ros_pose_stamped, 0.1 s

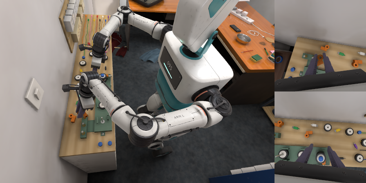R 497 -235 916, 25 -5 -97, -22 -98 0, 63. L 597 23 912, 37 7 -93, 20 -98 0, 23. Base. Camera 460 404 1617, -23 -53 -82, -96 26 10
right_pose: {position: {x: 0.4970, y: -0.2348, z: 0.9163}, orientation: {x: 0.986, y: -0.110, z: 0.127, w: 0.013}}
right_gripper: {position: 0.0626}
left_pose: {position: {x: 0.5968, y: 0.0232, z: 0.9115}, orientation: {x: -0.976, y: -0.098, z: -0.192, w: 0.017}}
left_gripper: {position: 0.0231}
base: {forward: 0.0000, left: 0.0000, turn_left: 0.000}

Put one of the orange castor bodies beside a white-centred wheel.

right_pose: {position: {x: 0.5158, y: -0.2843, z: 0.9063}, orientation: {x: 0.983, y: -0.131, z: 0.127, w: 0.016}}
left_pose: {position: {x: 0.5519, y: 0.0022, z: 0.9206}, orientation: {x: -0.943, y: -0.274, z: -0.182, w: 0.053}}
left_gripper: {position: 0.0000}
base: {forward: 0.0000, left: 0.0001, turn_left: 0.000}
